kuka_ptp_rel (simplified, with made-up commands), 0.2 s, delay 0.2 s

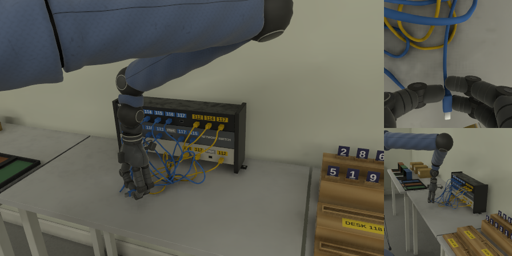R joints 95 45 -122 123 -64 -8 -74, 561 -233 39, -7 2 -100, -52 -86 2, 3, tips 0 -16 158, 15 5 159, -15 14 161. Torso joints 716. Base. Camera -197 -680 624, 87 29 -39, 30 -95 -4

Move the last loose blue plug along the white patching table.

GRIP(0.0)
